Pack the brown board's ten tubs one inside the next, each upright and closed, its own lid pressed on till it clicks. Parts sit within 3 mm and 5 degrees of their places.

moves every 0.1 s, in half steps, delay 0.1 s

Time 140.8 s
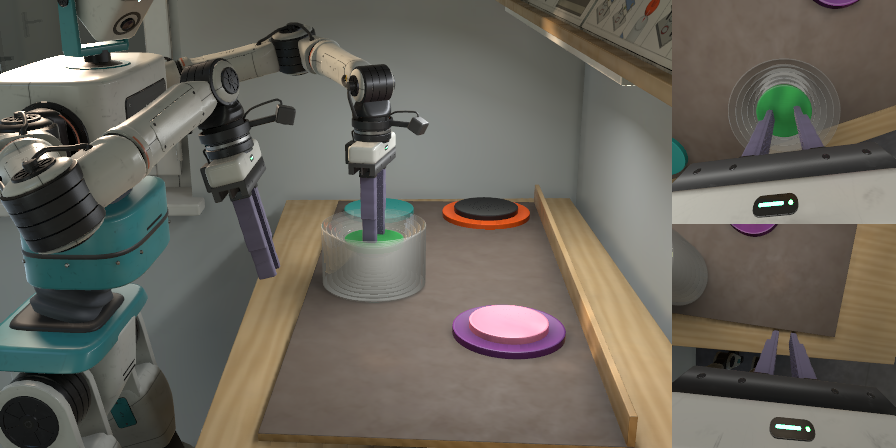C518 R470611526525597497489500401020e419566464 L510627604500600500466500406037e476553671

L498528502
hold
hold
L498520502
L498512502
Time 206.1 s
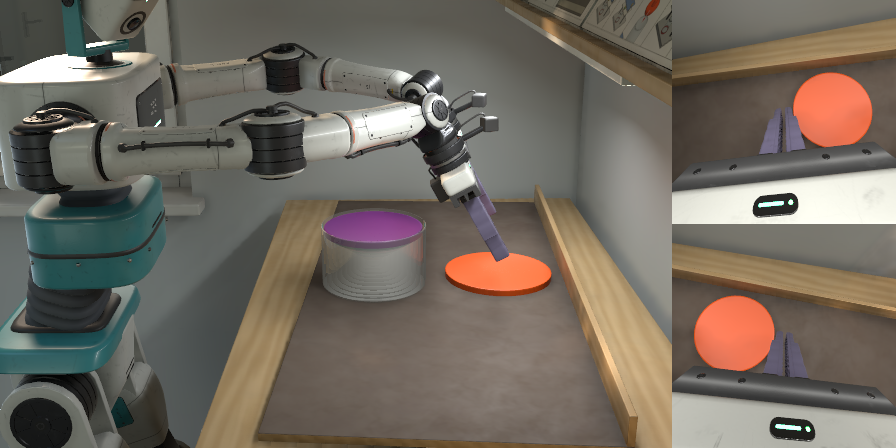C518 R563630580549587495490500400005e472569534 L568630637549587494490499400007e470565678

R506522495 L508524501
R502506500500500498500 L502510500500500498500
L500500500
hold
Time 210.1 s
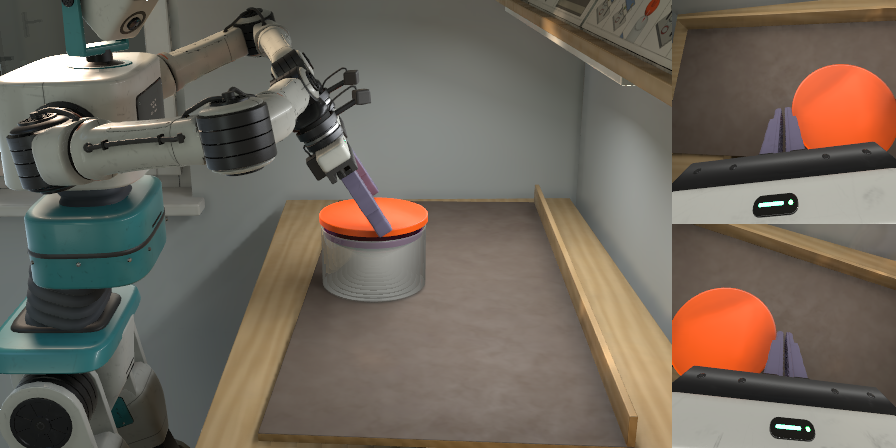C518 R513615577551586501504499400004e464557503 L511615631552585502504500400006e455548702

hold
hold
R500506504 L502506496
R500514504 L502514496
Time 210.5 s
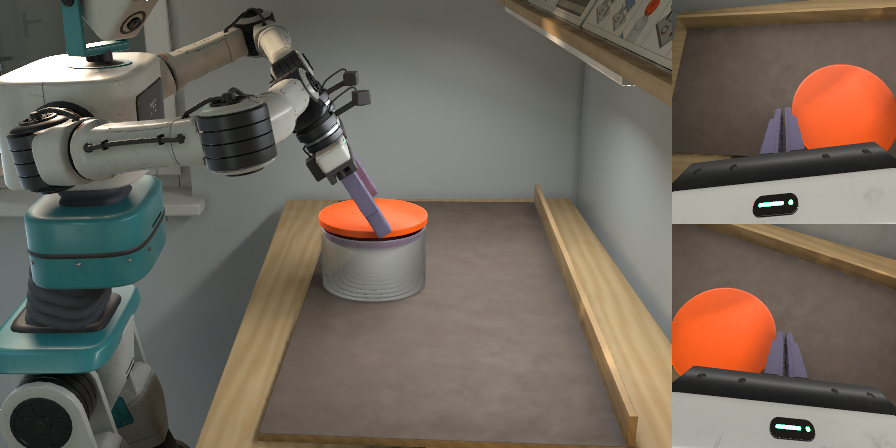C518 R513615577551586501504499400004e464557503 L510615631552585502504500400006e455548702

R500514504 L502514496
R498510504 L500510498
R498504498 L498506504
R499500490 L499500510
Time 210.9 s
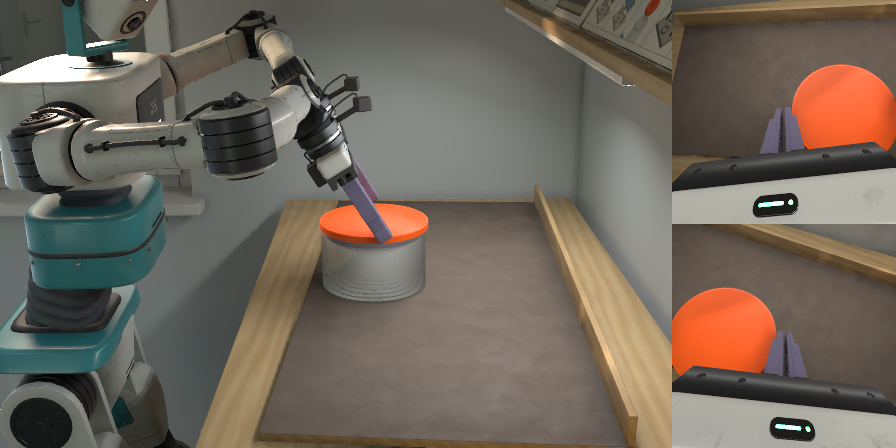C518 R513618577551586501504499400004e464559503 L511618631552585502504500400006e455549702

R501488490 L501488510
R500478496 L500478504
R500482500 L500484500
R500496500500500502540 L500494500500500502540
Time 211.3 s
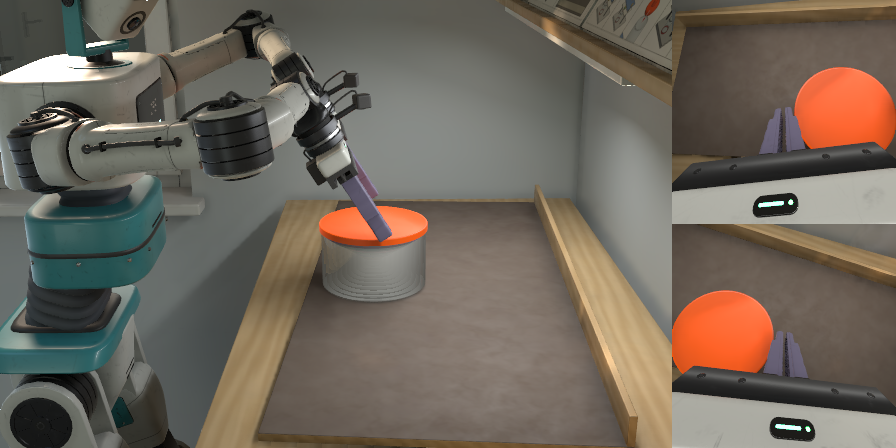C518 R513616576551586502504500400005e463558501 L511616633552585501504499400007e454549703

R498502500499500514540 L498500500499500514540
R496504502499500528540 L496502498499500528540e508490483
R494502505497500534540 L496504496499500534540
R494504503498500536540 L495504494500500536540
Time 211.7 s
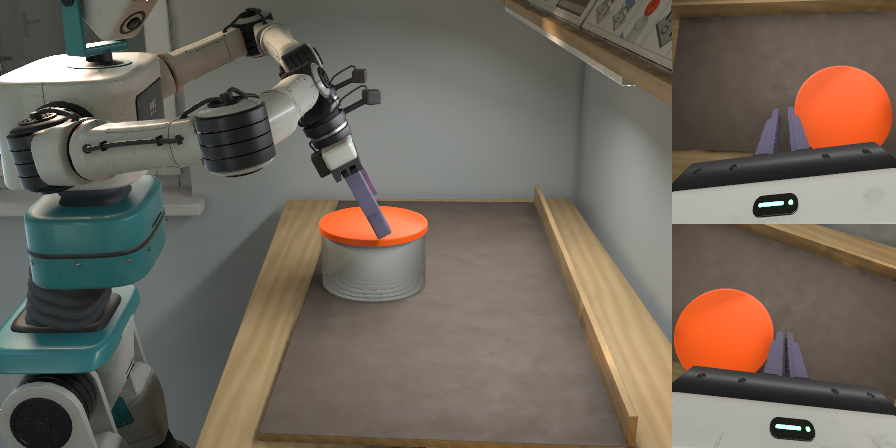C518 R512615576542591502504500400005e464557503 L510615633542591501504499400025e455547702

R492504503500500536540 L493506495500500536532
R492504503499500534534 L494504497499500534500
R494504503497500534500 L494504497497500534500
R494506505499500532500 L494504497497500532500
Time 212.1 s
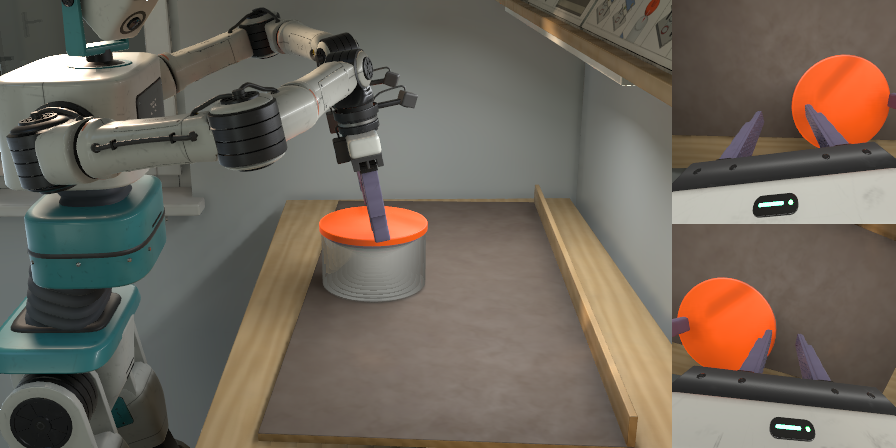C518 R511616577515599501504500400045e467557510 L509616632516599500504499400078e459548696

R496510502500500518500 L498512496500500520500
R498514500 L500516498
R498516500500500500500 L498516500
R500514500 L498512502
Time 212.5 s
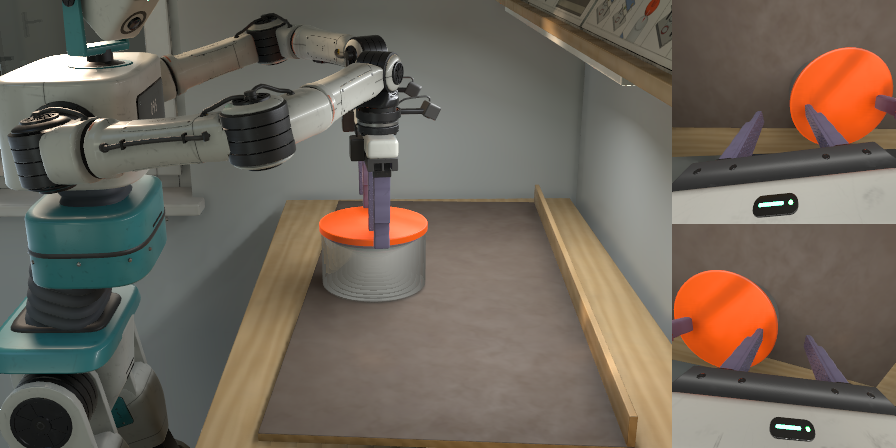C518 R510618577500600500505500400077e469559515 L508618631500600499504499400078e462551691

L502508502
L502504500
hold
hold
R500510498 L500510502
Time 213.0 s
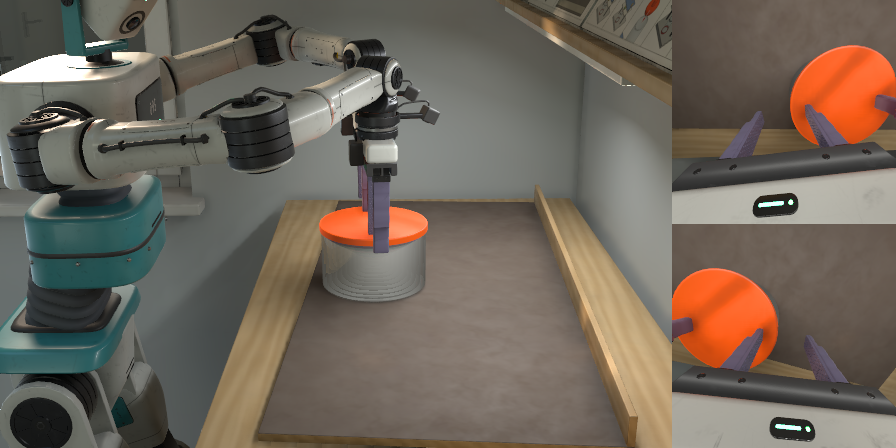C518 R510620577500600501505501400077e469560515 L508620631500600499504499400078e462551691

R500516498 L500516502
R500522498 L500520502
R500526498 L498526502
hold
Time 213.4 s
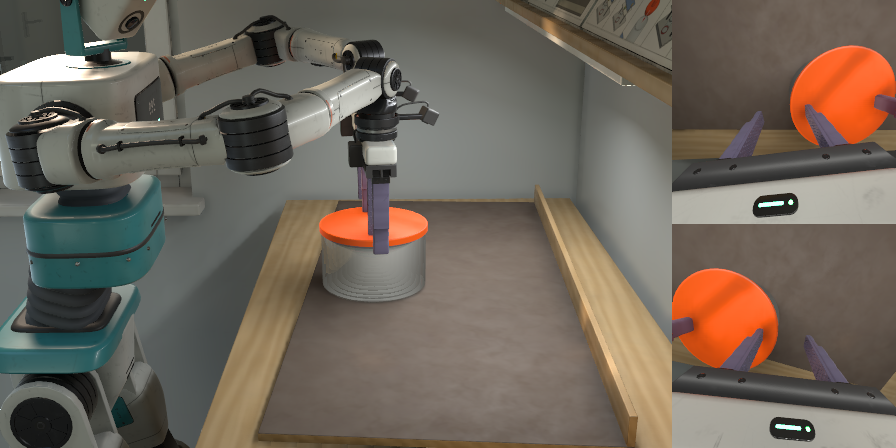C518 R510620577501600502505502400077e469561514 L508620631501600498504498400078e462552692

hold
R500516498 L500516502
R500510498 L500510502
R500504498 L500504502
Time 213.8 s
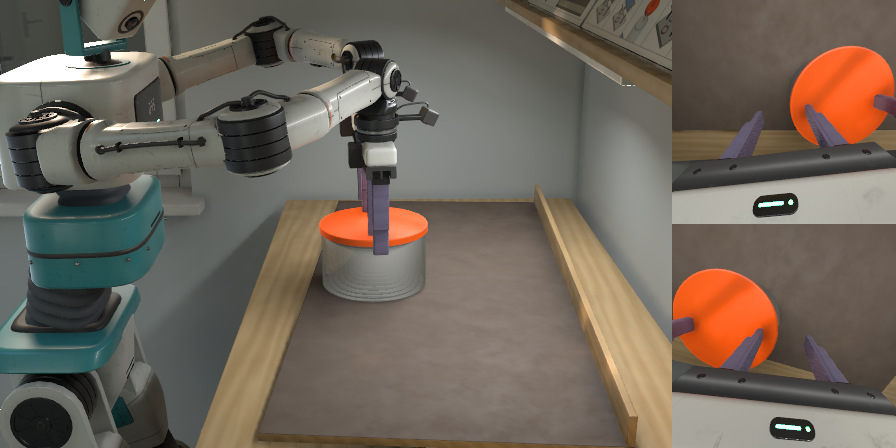C518 R510620577500600503505503400077e469561514 L508620631501600497505497400078e462552693

R502502498 L502500500
R502500500
hold
hold
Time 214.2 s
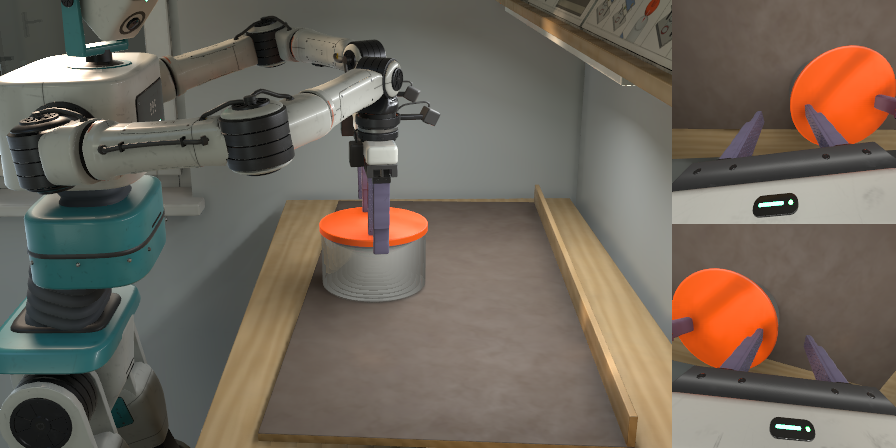C518 R510620577500600501505501400077e469560515 L508620631500600499505499400078e462552692

R500488500 L502488500
R500470498498500500540 L502470502500500500540
R501450492500500500540 L499450508500500500540e490472503
R500438484500500500540 L498438516500500500540
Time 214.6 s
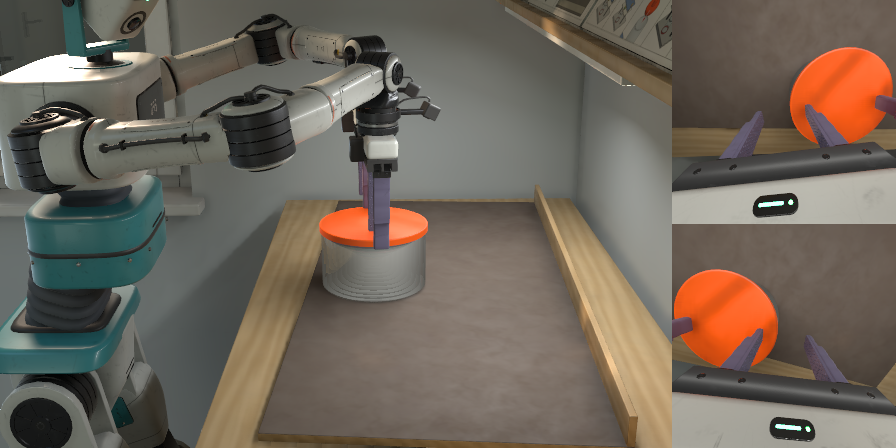C518 R510617577500600500505500400077e469559515 L508617631500600499504499400078e462550691

R501432470500500500540 L499430528500500500540
R502432462500500500540 L500432538500500500523
R502442460500500500524e484466479 L498444542
R500456462e484466481 L498456538
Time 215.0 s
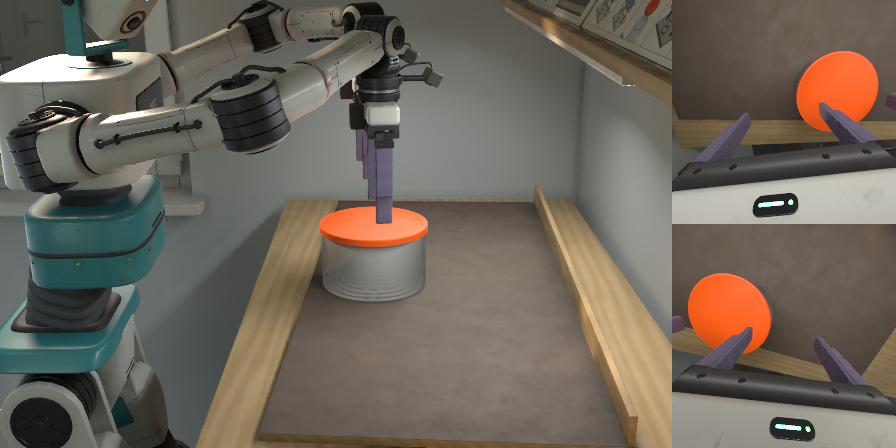C518 R510602571500600501505501400123e467552512 L508602637501600499504499400128e459544694

R501472472e486474485 L499472526
R500486484 L500486516
R501496492 L501494508
hold
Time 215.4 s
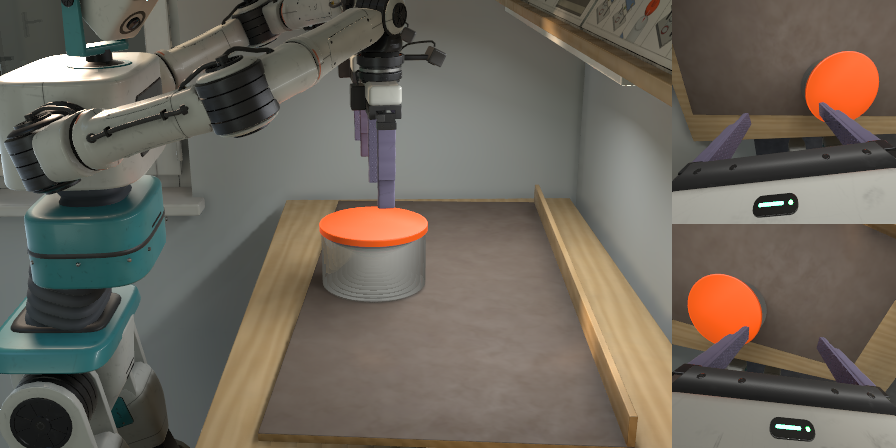C518 R511595565500600500505500400128e464547509 L507595643501600499504499400128e456542697

R500500500
hold
hold
hold
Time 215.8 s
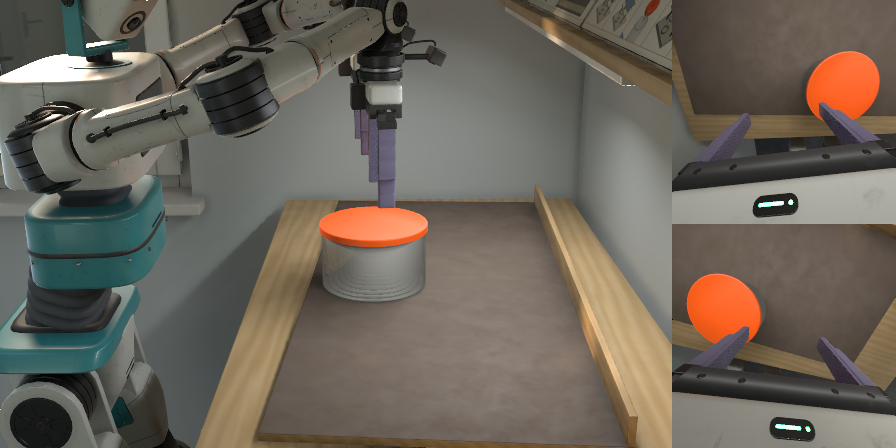C518 R511595565500600500505500400128e464547509 L507595643501600499504499400128e456542697

hold
hold
hold
hold
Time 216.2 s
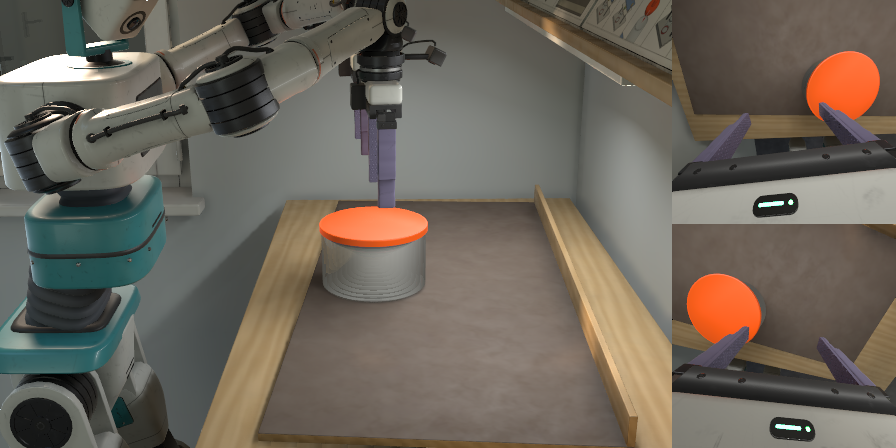C518 R511595565500600500505500400128e464547509 L507595643501600499505499400128e456542697

done
